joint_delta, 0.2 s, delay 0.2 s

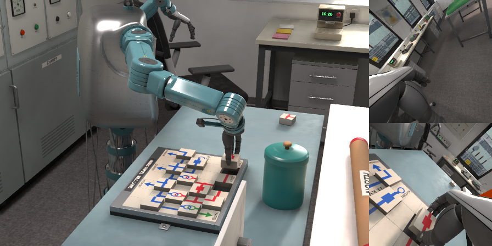R joints 95 101 -103 64 132 -85 -102, 262 -632 75, 0 0 -100, 50 86 0, 44, tips 15 17 124, 21 76 125, 4 77 125. L joints 3 60 34 137 60 -106 37, 353 422 181, 0 0 -100, -97 -26 0, 96, tips 15 12 123, 21 -106 124, 4 -106 125. Torso joints 373. Base. Camera -210 -1995 789, 21 90 -39, 97 -23 1

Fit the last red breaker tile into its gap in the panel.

R485482453479538535460485t503534490i499477494m500487497 L501501499500500500501500 B500500500
